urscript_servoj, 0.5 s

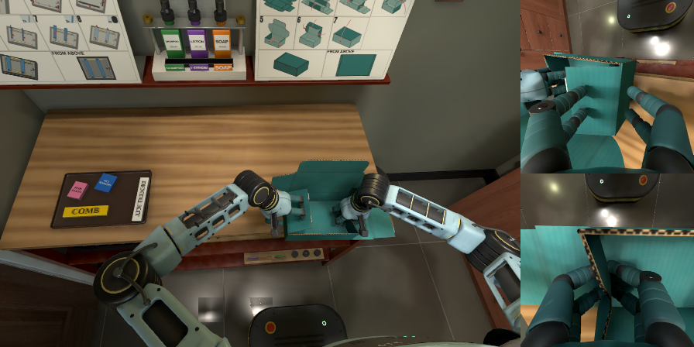R joints 50 30 -68 98 -124 93 151, 442 -96 795, 0 0 -100, 1 100 0, 0, tips 18 -7 128, 19 6 128, -19 7 128, -19 -6 128. L joints 68 55 -82 109 96 -59 -43, 438 97 874, -1 -53 -85, 0 85 -53, 53, tips 18 35 131, 19 -35 131, -19 -37 131, -19 34 131. Torso joints 676. Base. Camera 170 249 1637, 47 -9 -88, -7 -100 6
servoj([0.8764, 0.5234, -1.1929, 1.7125, -2.1566, 1.6317, 2.6375]) # right
rq_move(255) # right
set_thumb([0.018, -0.007, 0.128]) # right
set_index([0.019, 0.006, 0.128]) # right
set_middle([-0.019, 0.007, 0.128]) # right
set_ring([-0.019, -0.006, 0.128]) # right
servoj([1.1789, 0.9522, -1.4298, 1.9044, 1.6708, -1.0377, -0.7462]) # left
rq_move(134) # left
set_thumb([0.018, 0.035, 0.131]) # left
set_index([0.019, -0.035, 0.131]) # left
set_middle([-0.019, -0.037, 0.131]) # left
set_ring([-0.019, 0.034, 0.131]) # left
set_torso([0.676])
set_base([0.000, 0.000, 0.0000])

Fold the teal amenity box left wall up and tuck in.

servoj([0.8694, 0.5257, -1.1989, 1.7054, -2.1626, 1.6211, 2.6311]) # right
set_thumb([0.019, 0.006, 0.122]) # right
set_index([0.017, -0.019, 0.111]) # right
set_middle([-0.021, -0.020, 0.109]) # right
set_ring([-0.021, 0.020, 0.110]) # right
servoj([1.2091, 0.8387, -1.4980, 1.8669, 1.5142, -1.1106, -0.6089]) # left
rq_move(177) # left
set_thumb([0.018, 0.024, 0.129]) # left
set_index([0.019, -0.019, 0.128]) # left
set_middle([-0.019, -0.020, 0.129]) # left
set_ring([-0.019, 0.018, 0.128]) # left
